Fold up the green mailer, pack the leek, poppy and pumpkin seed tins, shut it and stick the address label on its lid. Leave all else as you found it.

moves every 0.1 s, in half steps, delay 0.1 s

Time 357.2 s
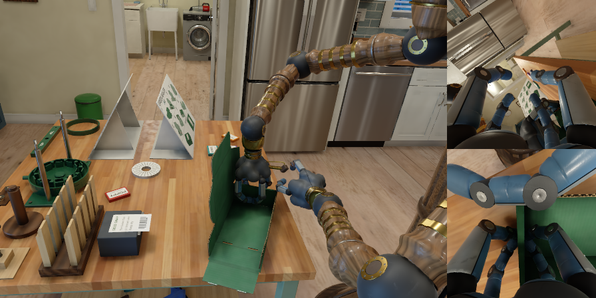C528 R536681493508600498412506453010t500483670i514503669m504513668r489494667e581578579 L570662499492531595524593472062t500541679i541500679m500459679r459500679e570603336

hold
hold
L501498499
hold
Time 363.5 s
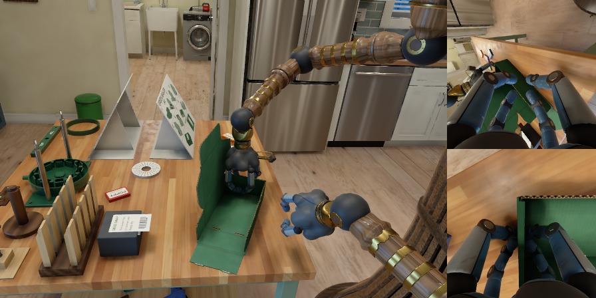C528 R527681509508600498412506453016t500480671i516503671m503516669r486494668e585574585 L557657438484566574572559463027t500523679i523500680m500476680r475500680e627612300

R501494499503498503500t500482505i520499505m499518506r479503507 L435504430502514487500t500494500i494500499m500507499r507500499e441438468
R501492499t500473507i534497507m498527508r472505509 L425504439504516490500t500497498i495500498m500505498r505500497e438456488
R501492499501500501500t500471506i532497506m497531507r468505508 L416504451504520493500t500493496i487500495m500512495r510500494e435478507
R501490499503500503500t500482503i521498503m498523504r476503504 L411506466507522496500t500499499i499500499m500501499r502500499e426494527
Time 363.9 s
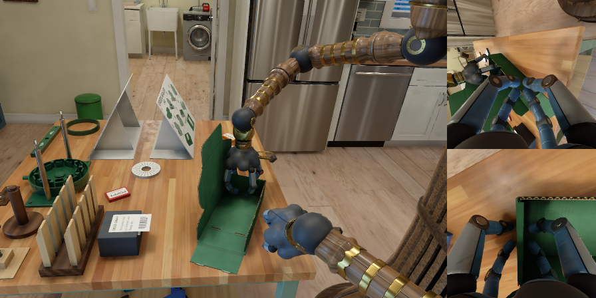C528 R527680509507600499412505452057t500459676i539501676m502536676r465497675e585573585 L543658425497565576572554456014t500517678i517500678m500483678r484500678e618602295

R501492499503498503500r485502502 L407508479509524497500t500496499i496500498m500504498r505500498
R501492499t500497501i504500501m499507501 L405508486507524499500t500494497i492500495m500508495r509500496
R501492499501500501500i502500501 L407510493508522500500t500492496i489500494m500511494r511500494
R503492497503500503500i502500501r498500501 L408514503508518500500t500504502i505500503m500495503r495500503e410502568
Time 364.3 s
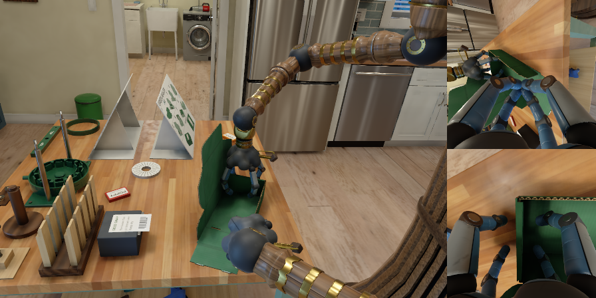C528 R527679508505600501413505451088t500446679i553500678m500553678r447500678e584572585 L523659420513561579564555447004t500512676i511500676m500488675r489500675e600602303

R503492497501498504500 L409520513508514500500e410498574
R503492497 L409524521508508500500m500495503e414500583
R501492499501498501500 L419526526508504500500e425502584
R501490499503498503500 L454516519
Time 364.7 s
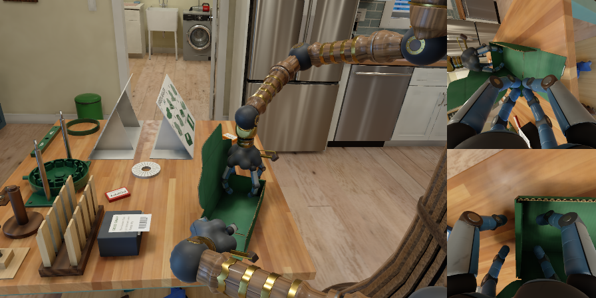C528 R527677508503600502413504451089t500446679i555500679m500554678r445500679e584571585 L502663423522554581559559445013t500516678i516500679m500484679r484500678e581602319

R501494496503500503500 L487506507500498500500
R500514483504500501500
R495534472
R495538477
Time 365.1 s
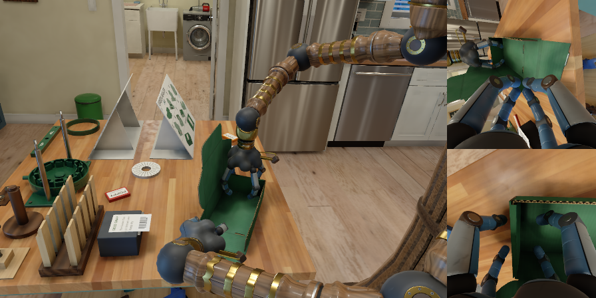C528 R527679506502600505413504450089t500446679i555500679m500554678r445500679e582571583 L499664425522553582559560446014t500517679i516500679m500483679r484500678e576602326

R497530489
R501524499m502503502
R503522503i504504502m504505503
Rm505506503
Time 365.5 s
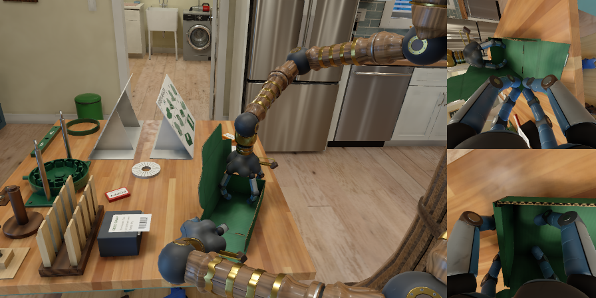C528 R526682503501600503413502450085t500446679i552497677m497551677r445500679e581574581 L499665425522553582559560446014t500517679i516500679m500483679r484500678e576602326

Ri505505503m505507504
Ri505506504m505508504 L499502501
Ri505507504m506509504 L490520510500494503500
Ri506507504m506510504 L477538519500488503500
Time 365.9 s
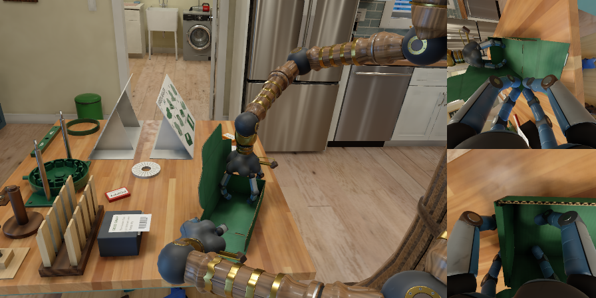C528 R525681503501600502413502450085t500446679i552497677m498551677r445500679e582575581 L498667426520553582560560447014t500517678i516500679m500483679r484500678e576603327

Ri506508504m507510504 L467536524500486500500
Ri507508504m507511504 L461524523500488500500
Ri507509503m507512504 L459516521500488500500e477496531
Ri507509503m507512504 L456512521499488501500
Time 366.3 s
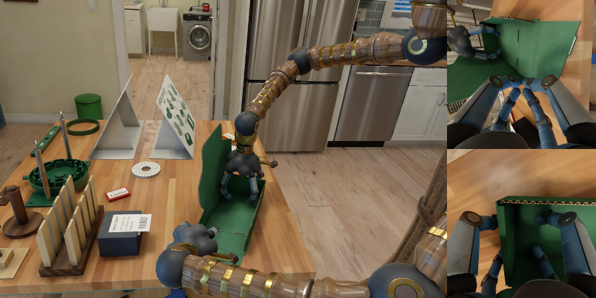C528 R525681504501600502413502450086t500446679i553498678m498551678r445500679e582575582 L491673430514553584564560452014t500517678i517500679m500483679r484500678e574606333

Ri508509503m507513504 L456510529499490501500
Ri508510503m507514504 L464508543500492500500
Rm508514503 L492506558500498500500
Ri508510503m508515503 L523504561499508501500e488502525
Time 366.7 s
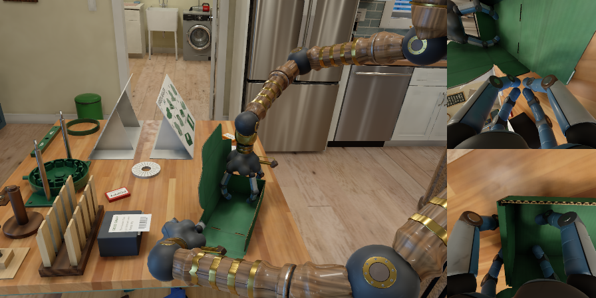C528 R525681504501600502414501450086t500446679i554498679m499552678r445500679e582574582 L483675440510553584566560455014t500517678i516500679m500483679r484500678e568605343

Ri508511503m508516503e478504477 L557502533500514503500e507506493
L582500498500514500500e533514460
Rm508516503 L589502500500500500500e558528442
Ri508511503m508517503 L582502521500486500500e569536442
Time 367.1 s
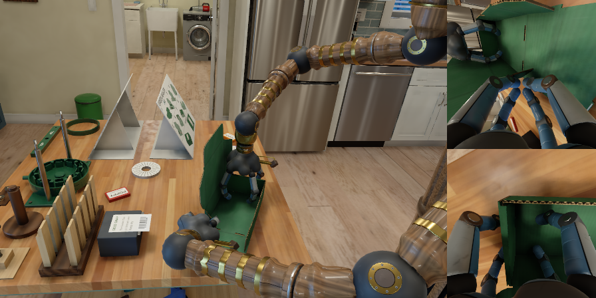C528 R526681504501600502414502450087t500446679i554499679m500553678r445500679e582574582 L498676444514554583563560451014t500517678i516499678m500483679r484500678e575608335

L563500536500476500500e566534456
Ri509511503 L542498540501470499500i502501501e554526467
Rm507516503 L526500541501468499500
L518500530501472501500
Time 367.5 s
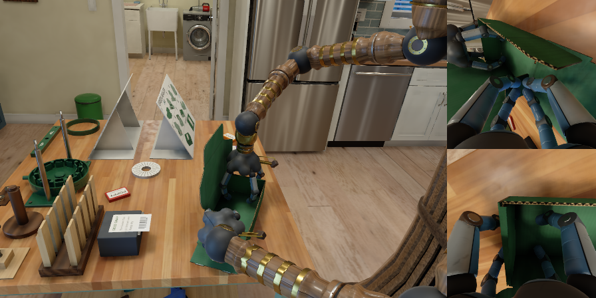C528 R526681504501600502414502450090t500446679i554499679m501555678r445500679e582574582 L507676453496554584572560465014t500517679i516501678m500483679r484500678e587614327

Ri510511502m505515503 L516496479501496501500
L514494425501522499500i501499500e512490475
R500524494509502497500 L504496395501532499500e495480480
Ri510510503 L502498395500534500500i500499500e487478487
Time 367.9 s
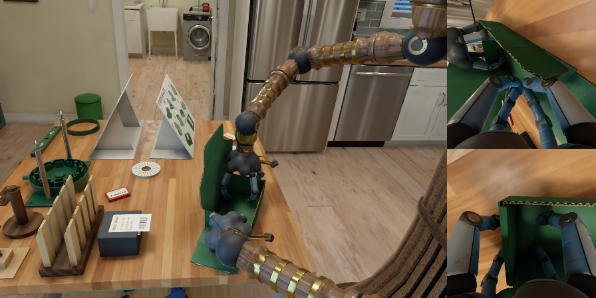C528 R526681504501600502414502450090t500446679i554501679m502555678r445500679e582574581 L511675441502553585569560460014t500517679i517500679m500483679r484500678e590613322

Rm503514504 L518498404500530500500e499482482
L544498416501524499500e517488469
Ri510509503 L572498436e547498457
R503526497m502515504 L587500460
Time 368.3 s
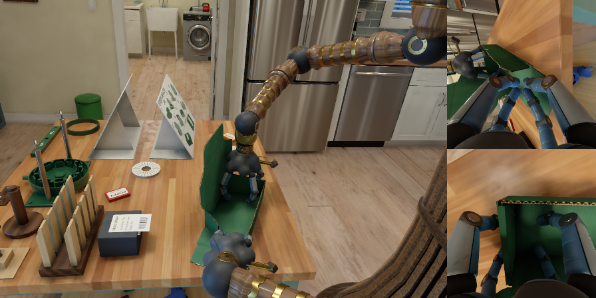C528 R525681504501600502413502450089t500446679i554502679m502555679r445500679e582574581 L517675425515553583562561450014t500517679i517500679m500483679r484500679e593611317

Ri510508502 L579502507
Ri511507502 L556502549
R501526499i511506502m502515503 L499502562499504499500e464504526
Ri511505503 L444502554e426494547
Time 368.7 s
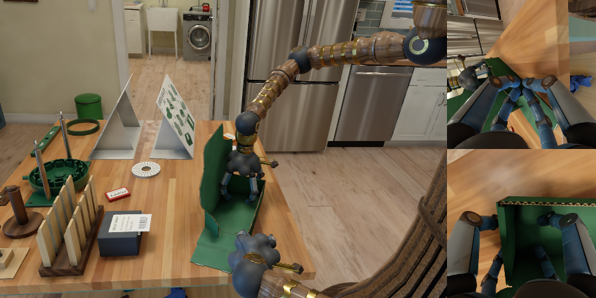C528 R526681504500600502413501450089t500446679i555503679m501555679r445500679e582574581 L532675429516553583562561450014t500517679i517500679m500483679r484500678e604614312

Rm501515503 L426502558500508500500e407490565
Ri510504503 L432500568500512500500e412500582
Ri510504503 L462498584500510500500e439514584
Ri510503503m500516503 L492498589500508500500
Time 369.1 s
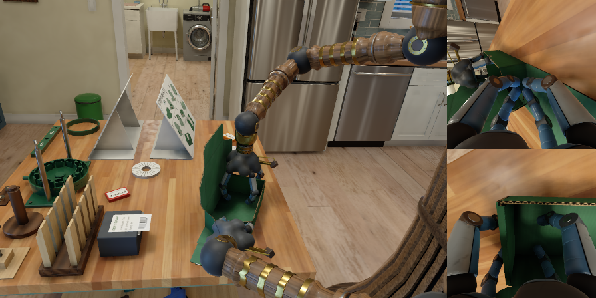C528 R525681504501600502413501450089t500446679i555502679m501554679r445500679e582574581 L517676442522553582559560446013t500517679i517500679m500484678r484500679e587613325

L495496538497504503500
Ri510502503m500517503 L483494474
Rm500517503 L473492440497498503500
Ri510501503m499517503 L474492439496498501500
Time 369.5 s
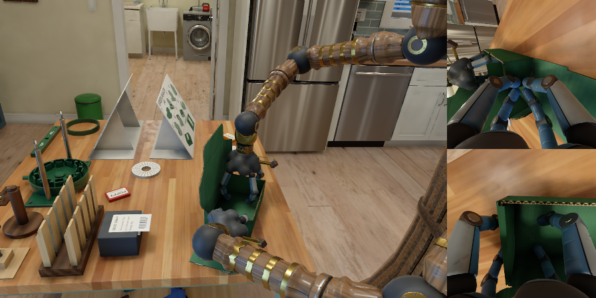C528 R525681504501600502413501450089t500446679i555503679m501554679r445500679e582574581 L515675446524554580557560443014t500517679i516500679m500483679r484500678e581613332

L482494462
Ri511500503
L500500500
Ri511499503
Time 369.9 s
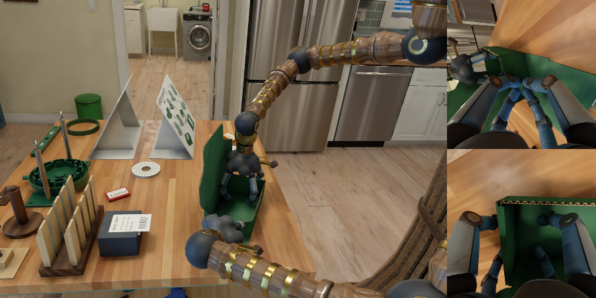C528 R525681503501600502413502450089t500446679i555502679m501554679r445500679e582574581 L511674440523556580557559442014t500517679i517500679m500483679r484500678e581611330

Rm499518503 L500500497500502503500t500503500i503500500m500497500r497500500
Ri511498503 L497494489501508510500t500508500i508500500m500492500r491500500e494492494
Rm498518503 L495486477504514518500t500513500i513500500m500486500r486500500e496488487
Ri511498503 L493482470505518526500t500516500i517500500m500483500r483500500
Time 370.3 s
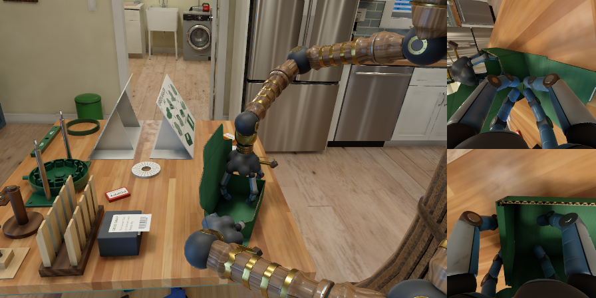C528 R525681503501600502413501450089t500446679i554502679m501554679r445500679e582574581 L511673438523557579551562441023t500522678i521500679m500479678r479500678e581610329

Ri511497503 L493482470505520526500t500518501i519500501m500481501r481500501
Rm498519504 L493482470505520526500t500515501i517500501m500484501r484500501
L493484470505518526500t500510500i511500500
Ri512496503 L495484472505518526500
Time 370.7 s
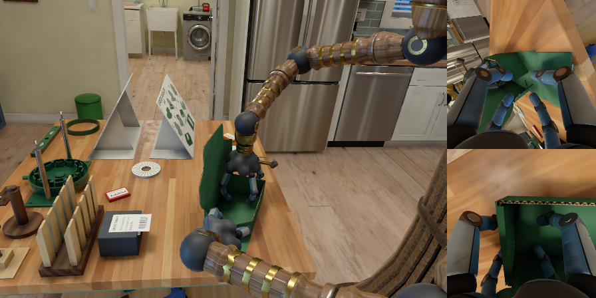C528 R525681503501600502413501450088t500446679i554502679m501554679r445500679e582574581 L509669430523558578526574438066t500543679i543500679m500458679r458500679e582609325

Rm497520504 L493484473505518526500
L492482472505518526500e495486489
Ri512496503 L493482470505520526500
Ri512495503 L493486470505520526500
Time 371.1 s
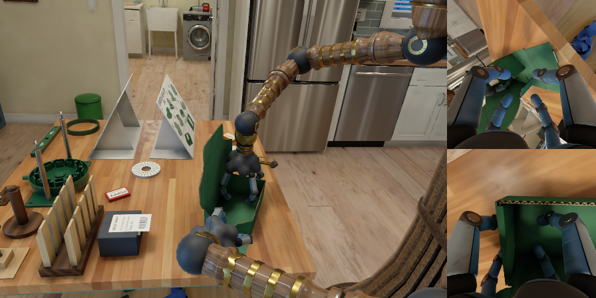C528 R525681503501600502413501450088t500446679i554502679m501554679r445500679e582574581 L508665424522559577505579438069t500545679i544500679m500456679r456500679e583607323

Rm497521503 L493492470505518523500
L492522469503514517500
Ri512494503m496521503 L492554469503508511500
L495546480
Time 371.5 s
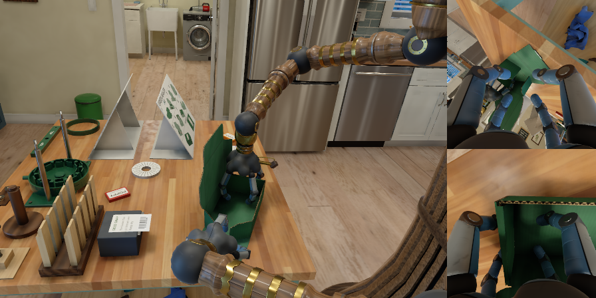C528 R525681503500600502413501451089t500446679i554501679m500555679r445500679e582574581 L506668418522560577485580442069t500545679i545500679m500456679r456500679e584607321

Ri513494503 L499518493
Rm497520503 L500500500499500501500e493492498
hold
Ri513494503
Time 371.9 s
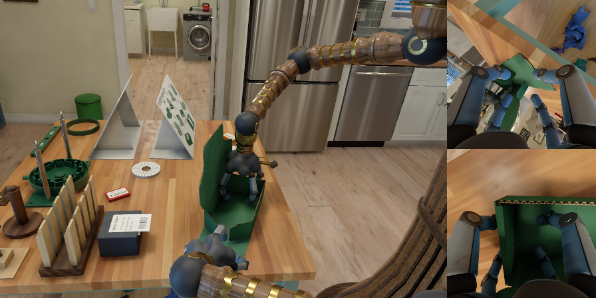C528 R525681503500600502413501451091t500446679i554501679m500556679r445499679e582574581 L505672416522560577483580443070t500545679i545500679m500456679r456500679e584609323

Rr500501500
Rm497517504
Rr501501500 L501506501
Ri514494503m497516504 L503516506499502499500
Rm497516503 L504518513
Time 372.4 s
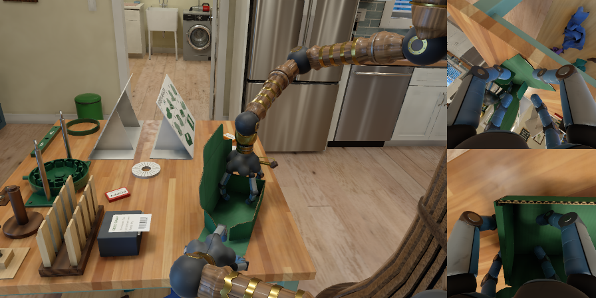C528 R525681503500600501413501451092t500446679i554500679m500557679r445500679e582574582 L505673416522560577483580442070t500545679i545500679m500456679r456500679e584608323

Rm497515503 L503510517
L505504517
Rm497514503r500501499 L508502520t500502501
L505492514506498500500
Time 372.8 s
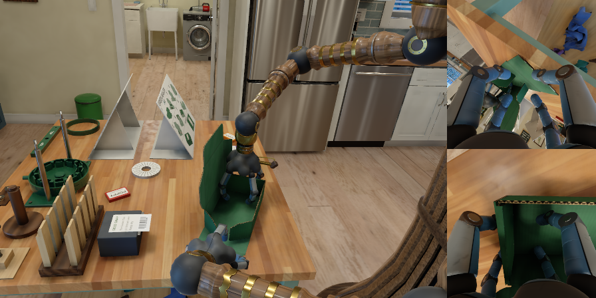C528 R525681503500600502413501451092t500446679i554500679m500557679r445500679e582574582 L506675419523561576483579442068t500544678i545500679m500456679r456500679e583609325

L504474507520500495500t500502501
Rm498513503 L506460509526500495500e506512509
Rr501502500 L511454520516500502500t500496500e510506496
Rm498513503 L516454534501502510500t500493499e510498487
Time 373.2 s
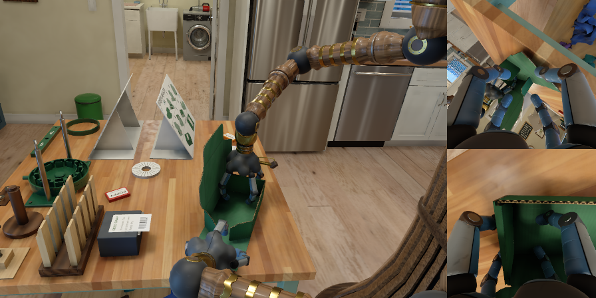C528 R525681503500600502413501451091t500446679i554499679m500556679r445499678e582574582 L506668419523553582484585450076t500551680i545500679m500456679r456500679e585610325

Ri515495503m498513503 L520462550488502514500t500491499e503490483
L523474558480500517500t500492499e497484483
Rm498512503 L526484561478498518500e490480487
L525490560477498517500
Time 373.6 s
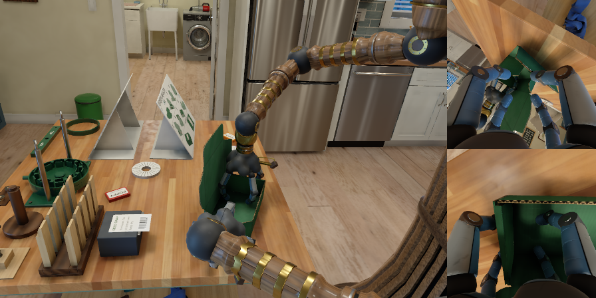C528 R525681503500600502413501451091t500446679i554500679m500557679r445500679e582574581 L510660428514568572473573437061t500536676i545500679m500456679r456500679e585605318

L523496556476496515500t500507503
Rm498511502 L523504556474496517500t500509503
L523510556474496517500t500512504
Ri515495502m497510502 L522516554474494517500t500514504
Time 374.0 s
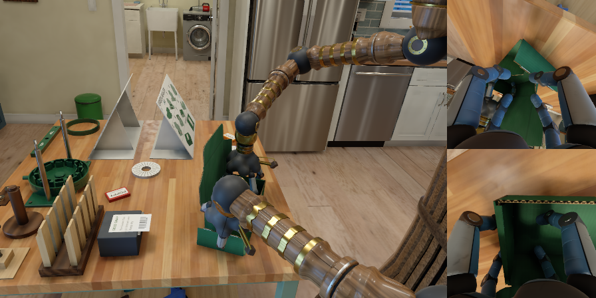C528 R525681503500600502413501451092t500446679i555500679m500557679r445500679e582574582 L513660438504581559467557424060t500535676i545500679m500456679r456500679e580600318

Rr501501501 L522522551474494517500t500515505e456478532
Rm497509503 L520528550473494515500t500517505
Ri514495503 L518536547473494515500t500518505
Rm497508503 L512534536479494512500t500519506
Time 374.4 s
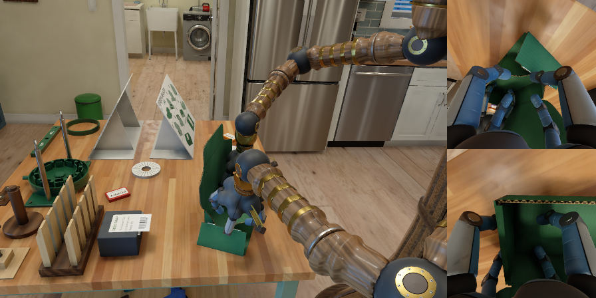C528 R525681503500600502413501451092t500446679i556500678m501557679r445500679e582574581 L517664449489591539465533412064t500539677i539498676m500456679r456500679e568594327

L505528517489496505500t500518505i507502504
Rm497507502 Lt500517505i511502506
Rr501501499 Lt500517504i514501507
Rm497506502 Li516501507
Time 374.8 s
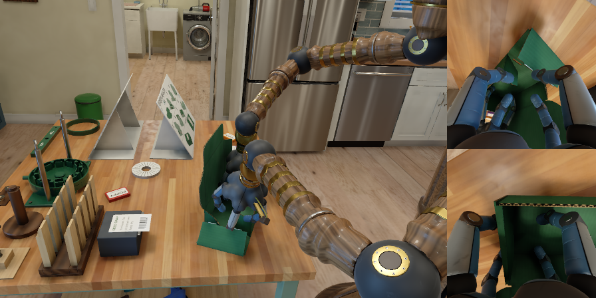C528 R525681503500600502413501451092t500446679i556500678m500557679r445501679e582574581 L518664451488593534465528411067t500543679i535500675m500456679r456500679e565593331

Ri513496503r501500499 Lt500517503i519501507
L497504491506498497500t500499502i506500505m500506500r506500500
Rm496505503 L492472480517500489500t500496501i504500505
Ri512496504 L488450470523498481500t500495500i499500502m500506500r506500500
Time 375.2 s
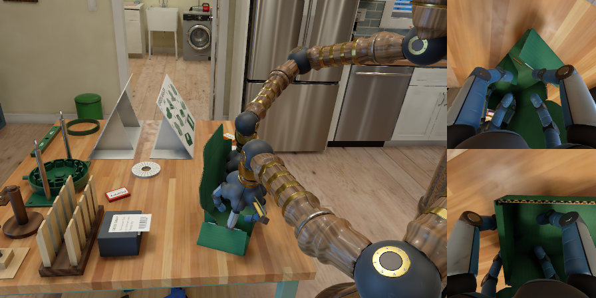C528 R525681503500600501413500451091t500446679i556499678m500557679r445500679e582574581 L518663450491593536466531411066t500543680i539500678m500458679r458500679e565593331

Rm496505503 L486448466522494476500t500492497i492500497m500508497r508500497
Ri512497504 L488466467517488475500t500484493i478500490m500521491r521500491e517500478
Ri512498503m497505502 L486486471512482475500t500496499i494500498m500506498r505500498e514504486
L486498471509478475500t500495498i491500497m500509497r509500497
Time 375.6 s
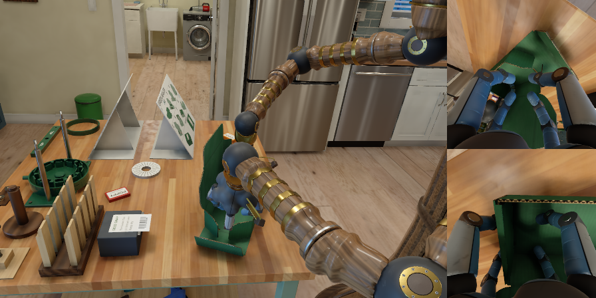C528 R525681503500600501413501451091t500445679i555499679m500556679r445499679e582574582 L515654444503587549479548415038t500530675i527500674m500473675r473500674e570592323

Rr501502500 L486504471506476475500t500507504i512500505m500489505r489500505
Rm497504502 L488504470506478475500i510500504
Ri512498503 L486504471506478475500
L486504471506478475500
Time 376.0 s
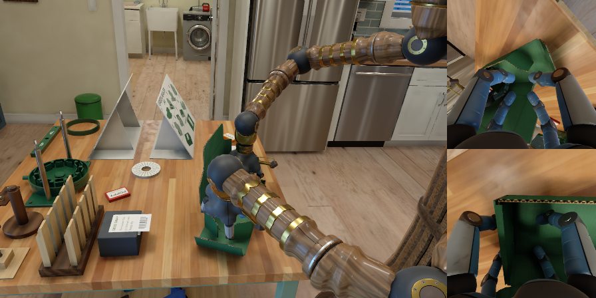C528 R525681503500600501413501451091t500446679i555499679m500556679r445500679e582574582 L512655438511583555504554416050t500535679i534500678m500466678r466500678e573595322

Ri512499503m497503502 L489504472506478475500t500501500
L489504472506476475500m500499500
L488504473506476475500e506506497
Rm497502501r502502499 L488506470506478475500
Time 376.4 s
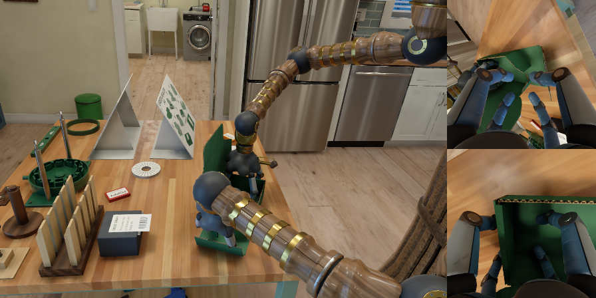C528 R525681503500600501413501451091t500446679i555499679m500556679r445500679e582574582 L510655432516578561529555422053t500537679i536500679m500464679r464500679e577598321

L488506470506478475500
L488512467510482476500
Ri512500503 L485524462517486480500
Rm498501502 L485540456524492482500
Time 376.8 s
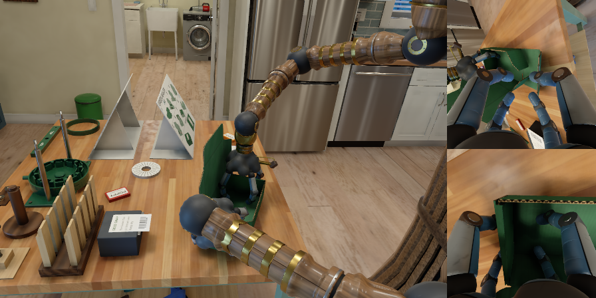C528 R525681503500600501413501450091t500446679i555499679m500557679r445500679e582574581 L507657425521569569551553432054t500537679i537500679m500463679r464500679e579601320

L487550455530496488500
Rm498500501 L491566464527500491500e508536534
Rr502501500 L496584482517500495500e495528541
Rm498499501 L500574497507500499500
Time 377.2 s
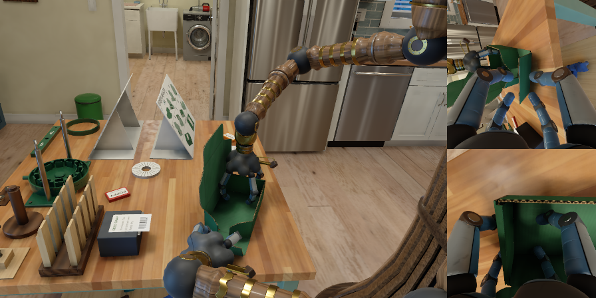C528 R525681503500600501413501451091t500446679i555499679m500557679r445500679e582574582 L504669416525552582558560445054t500537679i537500679m500463679r464500679e584610325

L503536503
Ri512500502
Ri512501502
Rm498498501r502502500
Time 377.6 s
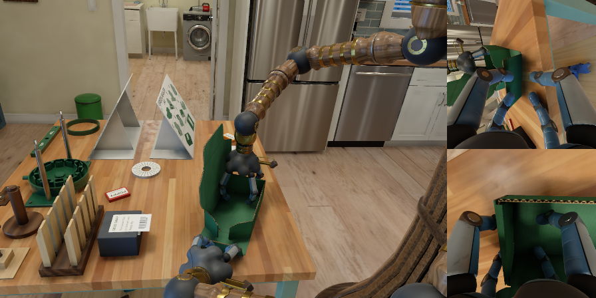C528 R525681503500600501413501450091t500446679i555499679m500556679r445500679e582574581 L504676417525550583558561446054t500537679i537500679m500463679r464500679e583613330

R507526502i511501503 L501500507493500501500
R507530502 L505502523483500505500
R507532502m498498502 L509504536477498508500
Ri511502503 L513506543480498505500
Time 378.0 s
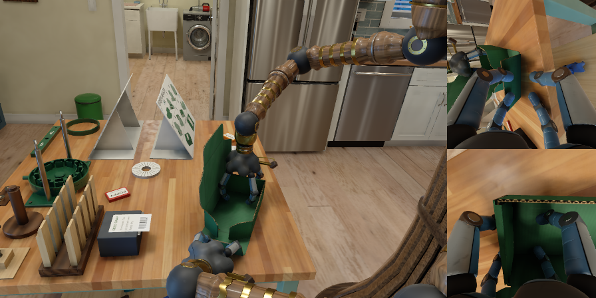C528 R525681503500600501413501450091t500445679i555499678m500556679r445500679e582574581 L505677420523558578556558441053t500537679i537500679m500464679r464500679e583612328

R508532503m499497502 L515504547e490496507
L515504550501500499500e493504515
L512504544507500499500
Ri511503504 L512504538507500499500
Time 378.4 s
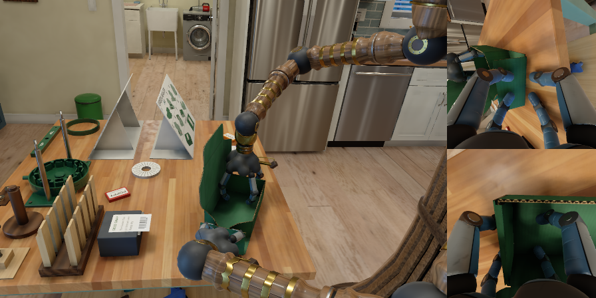C528 R525681503500600501413500450091t500445679i555499678m500556679r445500679e582574582 L508678429522562576556555438052t500536678i536501679m500464679r465500678e583612329

L511504531500500500500t500502501r498500501
Rr503503500 L507504521487500504500
Ri511504504 L507506518476500507500t500502501i502498501
Rm500497501 L508506520472502508500m500499501r498500501
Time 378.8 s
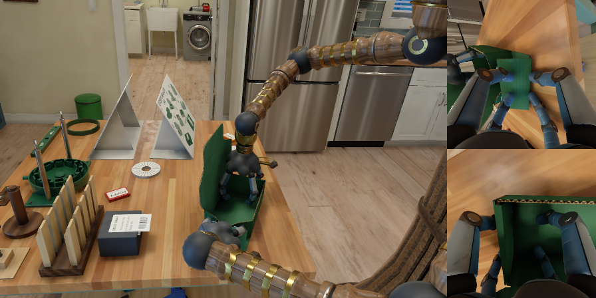C528 R525681503500600501413500450091t500445679i555499679m499556679r445500679e582574582 L509678433520568570555552434052t500535678i535501678m500464678r464501678e581611329

Rr503503499 L507506518472502508500t500503501e465464498
Ri511505503m500496501 L507506518472502508500i503498501r498499501e462462501
L507500518477500505500t500504501i503498501
Rt500499500 L507488518483500503500r498497501
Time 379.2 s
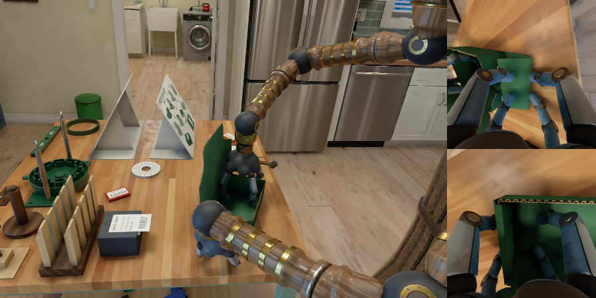C528 R525681503500600501413500450091t500445679i555499679m499556679r445500679e582574582 L509678435515582556552541425052t500536679i536500678m500464679r463502678e576604328

L508484517490502501500i503499502r499496501
Ri510506504
Rt500501500 Lt500498500m501499500r501493501
Rt500501500m500495501 Lr502493501
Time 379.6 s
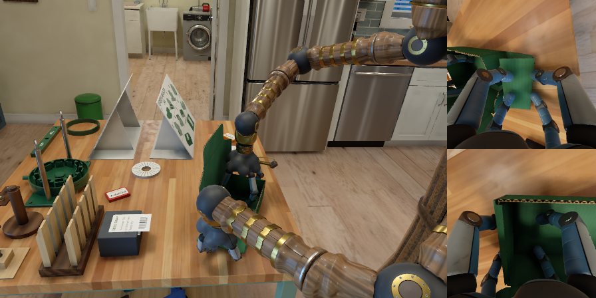C528 R525681503500600501413500450091t500445679i555499679m499556679r445500679e582574582 L510676436514586550551537423058t500540680i537499679m500463679r461504679e572600328

Ri510506504r503504500 Lt500497499r502492500
Rm501495501 L504494510510502496500t500496499r503491500
Ri511507504 L504480513524502490500t500495498i502501500r503490499
Ri511507503 L504474513533502488500r504489499
Rm501494501 L505480514537502489500t500494498m499501500
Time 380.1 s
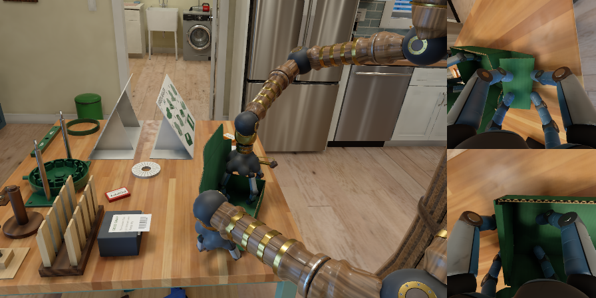C528 R525681503500600501413500450091t500445679i555499679m499556679r445500679e582574582 L509673436517580558553543427058t500540680i537499679m501463679r461504679e575602327

L508486520537502489500t500494498r504489500e527542516
Ri511508503r503504499 L511490526537502489500t500495498i500501500r504488500e522540523
Rm502494500r504504499 L514494540530504491500
L518500553514504495500t500501501i499501500
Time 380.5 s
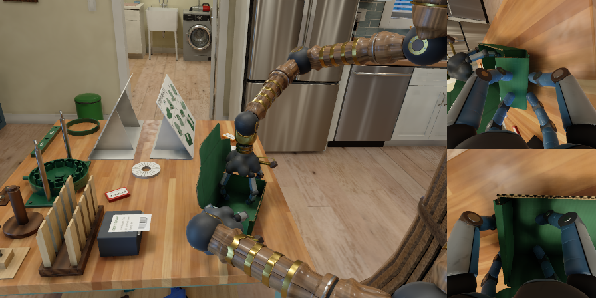C528 R525681503500600501413500450091t500445679i555499679m499556679r445500679e582574582 L510668439521561577556557440051t500534678i539500679m500464679r474492674e582611329

Rm502493500 L519502557497504500500t500503501r490496506
L518502553486502503500i498501500r487500507
Ri510508503r503503499 L515494544482500504500r493501502e466474508
Ri509508503m501492500 L515492544482500504500i499500499m500500499r495502501e463470511
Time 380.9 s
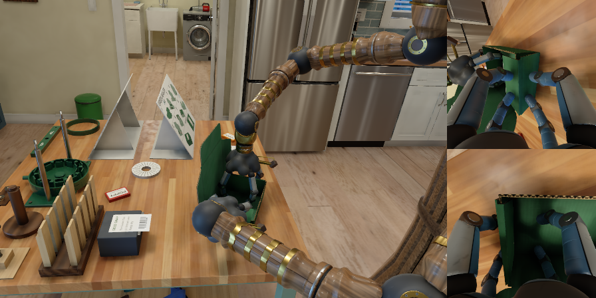C528 R525681503500600500413500450091t500445679i556500679m500556679r446501679e582574582 L513668449521565573555554436054t500537679i538500680m500463679r463490680e579611332

L511494534489502503500r497503500e471480514
Rr502503499 L508498520496502501500r499503500
Ri509508503m501491500 L507504513r502504500
Lr504504500
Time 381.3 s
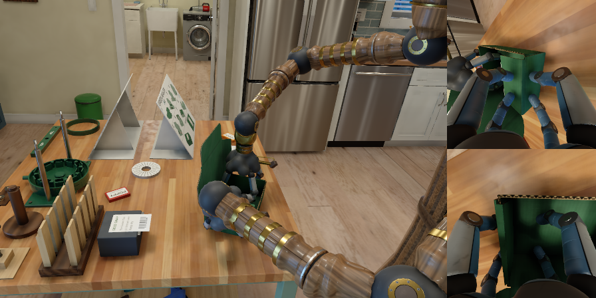C528 R525681503500600501413501450091t500445679i555499679m500556679r445500678e582574582 L514666453518572567554550432054t500537679i537500678m500463678r458497680e574606332

Ri509509503r503503500 Lr505504499
Rm502491500 Li500500501r506502499
L505504511496502501500
L505506514484500507500r506500499
